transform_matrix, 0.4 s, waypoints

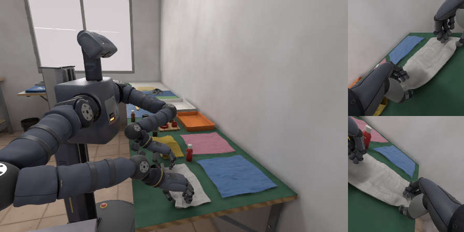R 454 -290 28, 18 11 -98, 92 34 20, 31, tips 15 24 124, 21 70 125, 4 70 125, -13 70 122, -27 72 109. L 389 -111 28, 20 2 -98, -97 -10 -20, 31, tips 15 -24 124, 21 -70 125, 4 -70 125, -13 -70 121, -28 -72 109. Base. Camera 449 -821 522, -4 94 -33, 100 5 3
right matrix: -0.354 0.918 0.178 0.454 0.935 0.339 0.107 -0.290 0.038 0.204 -0.978 0.028; gripper: 0.031; thumb: 0.015 0.024 0.124; index: 0.021 0.070 0.125; middle: 0.004 0.070 0.125; ring: -0.013 0.070 0.122; little: -0.027 0.072 0.109
left matrix: 0.106 -0.975 0.196 0.389 -0.994 -0.104 0.016 -0.111 0.005 -0.196 -0.981 0.028; gripper: 0.031; thumb: 0.015 -0.024 0.124; index: 0.021 -0.070 0.125; middle: 0.004 -0.070 0.125; ring: -0.013 -0.070 0.121; little: -0.028 -0.072 0.109
base: 0.000 0.000 0.000

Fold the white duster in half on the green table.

right matrix: -0.354 0.918 0.178 0.454 0.935 0.339 0.106 -0.290 0.037 0.204 -0.978 0.053; gripper: 0.043; thumb: 0.015 0.018 0.124; index: 0.021 0.076 0.125; middle: 0.004 0.075 0.125; ring: -0.013 0.076 0.122; little: -0.028 0.079 0.109
left matrix: 0.106 -0.975 0.194 0.389 -0.994 -0.105 0.014 -0.111 0.007 -0.194 -0.981 0.053; gripper: 0.043; thumb: 0.015 -0.018 0.124; index: 0.021 -0.076 0.125; middle: 0.004 -0.076 0.125; ring: -0.013 -0.077 0.122; little: -0.027 -0.078 0.109
